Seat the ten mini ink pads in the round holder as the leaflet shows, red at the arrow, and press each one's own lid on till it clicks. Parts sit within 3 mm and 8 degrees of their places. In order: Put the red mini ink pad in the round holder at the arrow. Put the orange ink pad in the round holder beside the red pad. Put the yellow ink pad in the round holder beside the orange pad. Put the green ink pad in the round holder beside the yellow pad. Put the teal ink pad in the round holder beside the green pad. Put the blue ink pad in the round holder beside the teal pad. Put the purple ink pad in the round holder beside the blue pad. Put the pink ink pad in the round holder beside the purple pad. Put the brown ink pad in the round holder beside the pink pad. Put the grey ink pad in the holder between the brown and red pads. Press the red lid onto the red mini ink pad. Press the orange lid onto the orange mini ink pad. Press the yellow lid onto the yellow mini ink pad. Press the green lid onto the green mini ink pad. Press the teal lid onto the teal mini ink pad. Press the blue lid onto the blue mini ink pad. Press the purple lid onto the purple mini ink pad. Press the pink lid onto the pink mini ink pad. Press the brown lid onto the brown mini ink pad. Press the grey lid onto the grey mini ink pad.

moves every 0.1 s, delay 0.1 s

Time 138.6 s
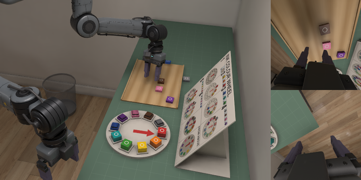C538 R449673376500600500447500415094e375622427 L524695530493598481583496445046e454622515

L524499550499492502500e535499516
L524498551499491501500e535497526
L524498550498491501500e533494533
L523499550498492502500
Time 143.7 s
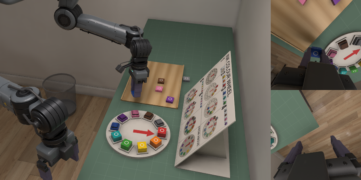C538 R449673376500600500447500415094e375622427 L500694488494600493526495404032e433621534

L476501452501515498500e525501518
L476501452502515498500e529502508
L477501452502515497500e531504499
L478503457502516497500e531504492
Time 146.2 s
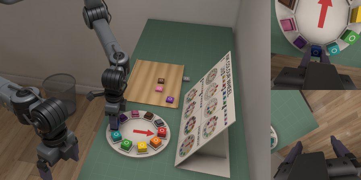C538 R449673376500600500447500415094e375622427 L482700453500600500482500402032e459622534

L500499500
hold
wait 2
L500503500500500500515
L500506500
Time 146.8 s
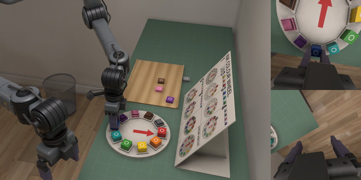C538 R449673376500600500447500415094e375622427 L482700453500600500482500402032e459622534

hold
L500502500
hold
hold
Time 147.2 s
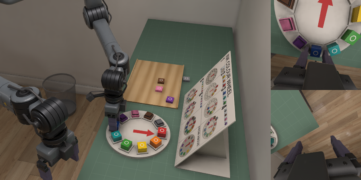C538 R449673376500600500447500415094e375622427 L482702452500600500482500402047e460622533

hold
hold
L502490502
L508481506
L521484516500502500500
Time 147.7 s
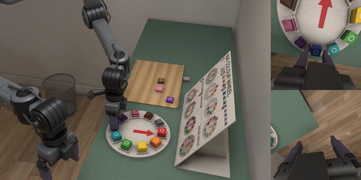C538 R449673376500600500447500415094e375622427 L484698454500600500482500402047e457622534

L534491526500503500500
L542496532501503500500e499500503
L544499533501503500500e505500501
L545500533500503500500e508500500
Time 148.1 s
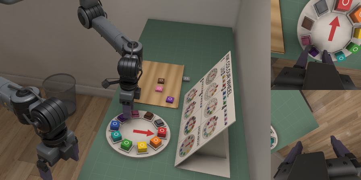C538 R449673376500600500447500415094e375622427 L500695467500600500477500403047e455622536

L544500533500503500500
L544500533500503500500
L544500533500503500500
L544500534501503500500
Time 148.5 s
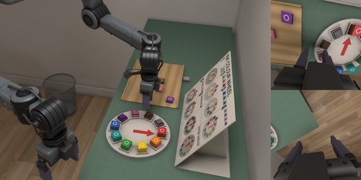C538 R449673376500600500447500415094e375622427 L520695482500600499473499404047e461622536

L544501533501503500500
L541502530500503500500
L536503527500503499500e528490513
L526506520
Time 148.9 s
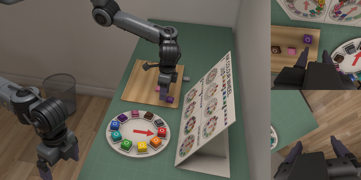C538 R449673376500600500447500415094e375622427 L537696495500600500468500405047e473619539

L516507513500501500500
L507505505500501500500
hold
L500500500
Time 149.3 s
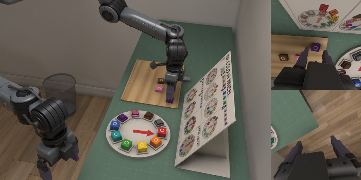C538 R449673376500600500447500415094e375622427 L542698499500600500467500406047e477617541

hold
L499502500
L499512500
L499521500
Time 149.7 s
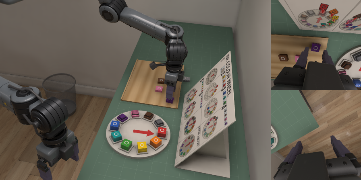C538 R449673376500600500447500415094e375622427 L542700499500600500467500406047e477617542

L500520500
L501514500
L500508500
hold
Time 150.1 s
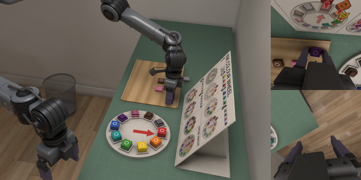C538 R449673376500600500447500415094e375622427 L542707499500600500467500406047e479616542

hold
L500500500500500500474
hold
hold
hold
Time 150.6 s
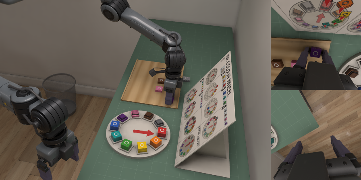C538 R449673376500600500447500415094e375622427 L542707499500600500467500406034e479616543

hold
hold
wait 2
L500490500
L498479499500501500500
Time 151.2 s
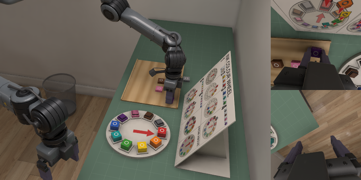C538 R449673376500600500447500415094e375622427 L542705499500600500467500406032e478616543

L488474493500504500500
L477475486500508500500
L466483479500509501500
L461492476501509501500
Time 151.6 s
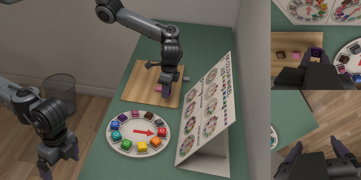C538 R449673376500600500447500415094e375622427 L533695493500600500458500409032e471619541

L458497474501510501500
L458500474500510500500
L458501474499509500500
L458500474500509500500
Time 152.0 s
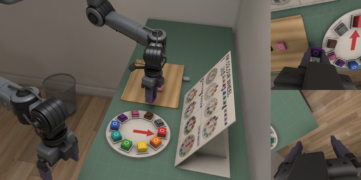C538 R449673376500600500447500415094e375622427 L514695482500600500446500416032e461621540

L458500474500509500500
L459501474500509501500
L462503477500509501500
L467504479499509500500
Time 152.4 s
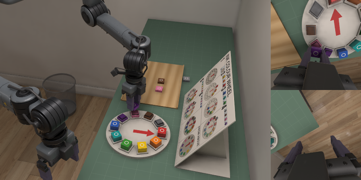C538 R449673376500600500447500415094e375622427 L496695470500600501434500424032e457621540

L476506485499508500500
L485507491500506500500
L493505496
L498502499500501500500
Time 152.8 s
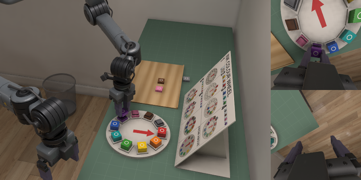C538 R449673376500600500447500415094e375622427 L489698465500600500428500431032e460621541

hold
hold
hold
hold
L500505500e508499501
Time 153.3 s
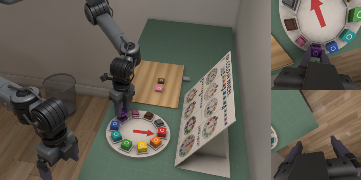C538 R449673376500600500447500415094e375622427 L489698466500600500428500431032e461621541

L500509500e512498502
L501509500
L500508500
L500507500
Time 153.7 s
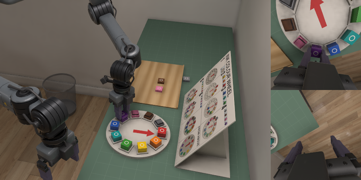C538 R449673376500600500447500415094e375622427 L489702465500600500428500431032e465620542

L500506500
L500505500
hold
hold
L500500500
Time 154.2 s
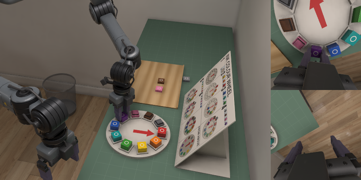C538 R449673376500600500447500415094e375622427 L489702465500600500428500431032e465620542

L500496500
L500496500
hold
L500499500
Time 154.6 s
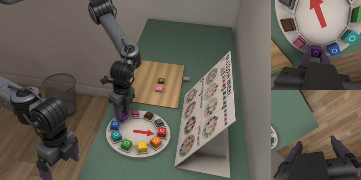C538 R449673376500600500447500415094e375622427 L489701465500600500428500431032e464620542

hold
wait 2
L500503500500500500515
L500506500
hold
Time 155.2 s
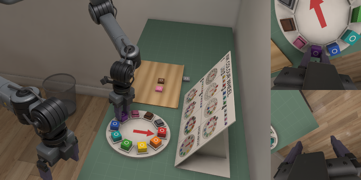C538 R449673376500600500447500415094e375622427 L489702465500600500428500431032e465620542

hold
hold
hold
hold
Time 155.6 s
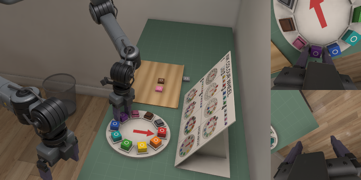C538 R449673376500600500447500415094e375622427 L489703465500600500428500431047e465620542

L500490501
L503481504
L513483516500495500500
L524489530500491500500
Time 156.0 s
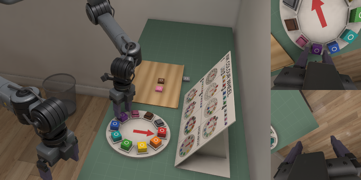C538 R449673376500600500447500415094e375622427 L491697468500600500430500429047e460620543

L530494538500489500500e491498511
L531498539500489500500e497497511
L532500539500489500500e500497511
L532500539501489500500e503497510
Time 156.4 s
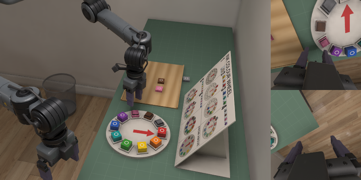C538 R449673376500600500447500415094e375622427 L505695485500600500443500418047e457619548

L532500540501489500500
L532500539500489500500
L531500539500489500500
L531501539500489500500
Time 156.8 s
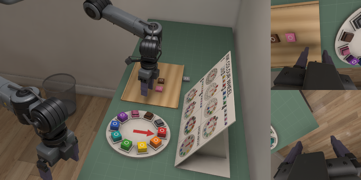C538 R449673376500600500447500415094e375622427 L518695503500600500457500410047e460618552

L529502536500489500500
L525504531500489500500
L519506523501491500500
L512507514501493499500
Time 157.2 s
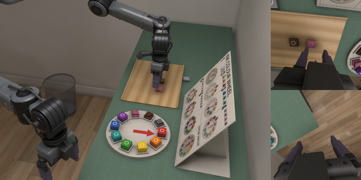C538 R449673376500600500447500415094e375622427 L529697517499600500472500404047e465616555

L506504506500496499500
hold
L500500500
hold
L500502500
